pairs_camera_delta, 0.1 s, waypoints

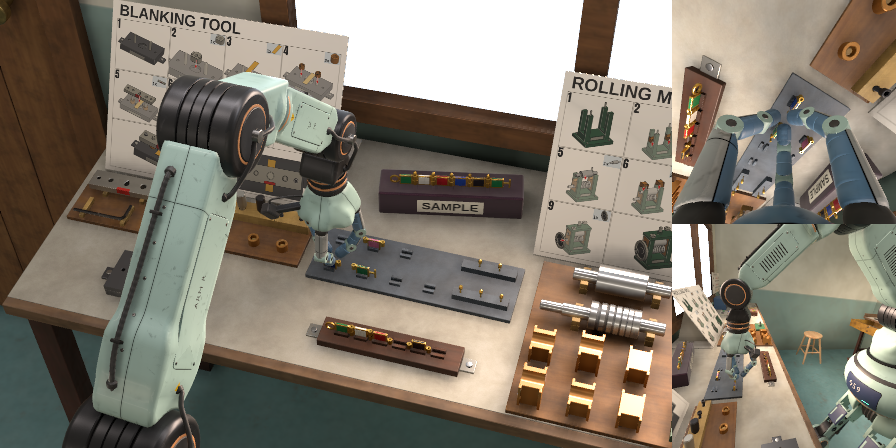R -6 44 1760, 5 69 72, 31 -69 65, 9, tips 0 -13 145, 11 6 145, -10 6 145. Camera 2171, -5 -68 -73

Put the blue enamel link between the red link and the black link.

position x=-4 y=-5 z=+16 rotation rx=+0.9 ry=-0.2 rz=+0.1 grip=+5 thumb thumb_x=+0 thumb_y=-2 thumb_z=+2 index index_x=+2 index_y=+1 index_z=+2 middle middle_x=-3 middle_y=+2 middle_z=+2
